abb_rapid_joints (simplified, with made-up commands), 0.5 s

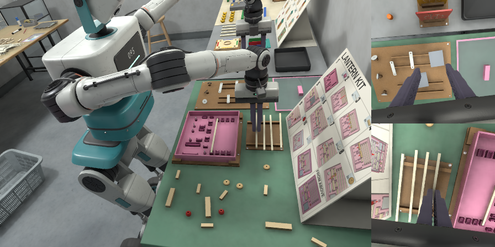R joints 105 1 -120 65 -63 71 -37, 535 -10 32, 0 0 -100, -100 -2 0, 4. L joints 122 44 -125 85 -67 81 -53, 516 305 123, 0 0 -100, 100 8 0, 58. Torso joints 271. Base. Camera 548 -725 647, -27 74 -62, 96 22 -16
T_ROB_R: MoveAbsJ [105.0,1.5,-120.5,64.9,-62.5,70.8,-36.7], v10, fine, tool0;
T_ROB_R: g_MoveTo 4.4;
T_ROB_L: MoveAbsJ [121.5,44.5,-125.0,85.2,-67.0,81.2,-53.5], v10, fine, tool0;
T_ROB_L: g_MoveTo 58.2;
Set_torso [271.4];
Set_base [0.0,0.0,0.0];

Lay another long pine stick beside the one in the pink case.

T_ROB_R: MoveAbsJ [115.1,9.5,-120.7,90.6,-63.2,66.1,-22.2], v300, fine, tool0;
T_ROB_R: g_MoveTo 0.0;
Set_base [-0.2,0.0,0.0];
